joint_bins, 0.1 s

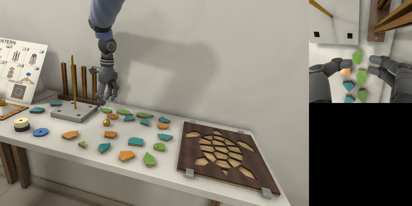R joints -46 124 25 99 -60 18 143, 713 -593 51, 0 0 -100, 95 -31 0, 39, tips 0 -31 158, 15 30 160, -15 30 160. Torso joints 639. Base. Camera -91 -711 409, 91 -13 -39, -9 -99 11

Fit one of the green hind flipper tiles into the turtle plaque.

127 127 128 129 130 127 126 66 128 128 128 128 128 128 128 128 128 128 128 128 128
